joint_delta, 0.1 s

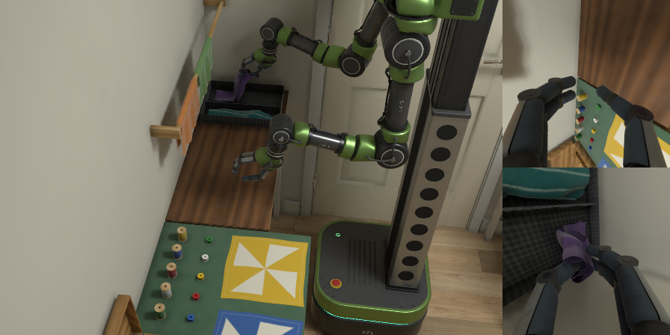R joints 19 9 93 2 -97 -19, 604 -366 140, 71 0 -71, 71 0 71, 0, tips 0 -5 146, 12 8 147, -12 7 147. L joints 5 -9 115 1 -96 -4, 525 249 162, 77 1 -64, -64 -1 -77, 30, tips 0 24 145, 12 -23 146, -12 -23 147. Torso joints 717. Base. Camera 297 1669 1506, 10 -73 -68, -99 -14 0

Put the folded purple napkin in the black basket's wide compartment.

R503489492489485495500t500516492i500488495m500487494 L500500500500500500501t500500500i500499500m500500500 B500500500
